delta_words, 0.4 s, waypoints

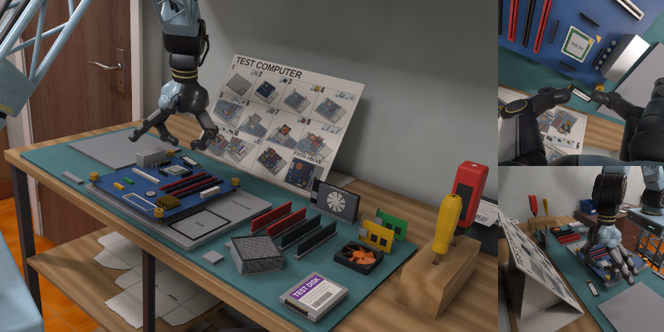R -129 440 1140, 0 99 11, -96 -3 27, 32, tips 0 -29 158, 30 125 157, 0 26 160, -30 125 157. Base. Camera 514, 3 39 92, 100 -8 0

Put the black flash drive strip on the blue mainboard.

R down 14 away 53 tipaway 2 ccw 25 close 1t500500500i500500500m500500500r500500500 B500500500
